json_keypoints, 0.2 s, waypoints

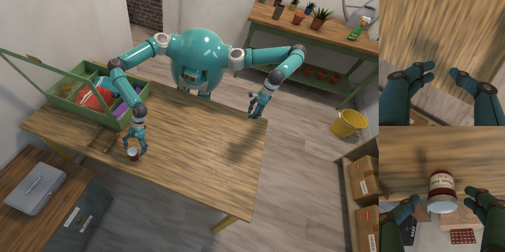R 682 -218 62, 49 -8 -87, 17 99 1, 78, tips 0 -48 145, 12 47 146, -12 47 146. L 392 363 223, 21 -17 -96, -96 -22 -17, 25, tips 0 22 146, 12 -20 147, -12 -21 146. Base. Camera 1131 89 1021, -58 -4 -81, -20 98 9
{"right": {"points": [623.4, -208.4, 167.0, 673.3, -265.8, 62.1, 689.9, -169.4, 62.8], "thumb": [0.0, -47.9, 145.1], "index": [11.5, 47.2, 146.4], "middle": [-11.5, 47.0, 146.4]}, "left": {"points": [366.1, 383.0, 338.7, 369.9, 358.0, 219.3, 413.2, 367.7, 227.1], "thumb": [0.0, 21.8, 145.6], "index": [11.5, -20.0, 146.6], "middle": [-11.5, -20.8, 146.4]}, "base": [0.0, 0.0, 0.000]}

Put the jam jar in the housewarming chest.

{"right": {"points": [632.2, -209.8, 149.9, 682.4, -267.5, 45.1, 699.0, -170.5, 45.9], "thumb": [0.0, -47.4, 145.1], "index": [11.5, 47.5, 146.4], "middle": [-11.5, 47.4, 146.4]}, "left": {"points": [366.1, 383.0, 338.7, 369.6, 357.9, 219.2, 413.5, 367.8, 227.1], "thumb": [0.0, 21.7, 145.9], "index": [11.5, -20.5, 146.4], "middle": [-11.5, -21.2, 147.2]}}
